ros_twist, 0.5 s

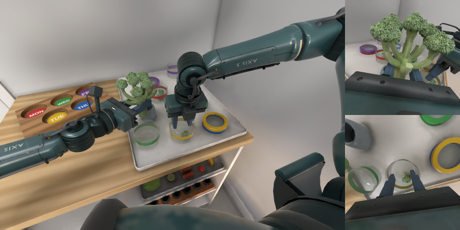R 411 -185 906, 16 -1 -99, -12 -99 -1, 41. L 499 -82 966, 50 -86 -10, -86 -50 0, 33. Base. Head -21 43. Camera 107 -30 1263, 68 -27 -69, -37 -93 0

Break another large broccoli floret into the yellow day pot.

right_twist: {linear: {x: 0.016, y: 0.058, z: 0.232}, angular: {x: 0.02, y: 0.10, z: -0.42}}
right_gripper: {position: 0.041}
left_twist: {linear: {x: 0.000, y: 0.000, z: 0.000}, angular: {x: 0.00, y: 0.00, z: 0.00}}
left_gripper: {position: 0.020}
cmd_vel: {linear: {x: 0.000, y: 0.000}, angular: {z: 0.000}}
head: {pan: 0.00, tilt: 0.00}
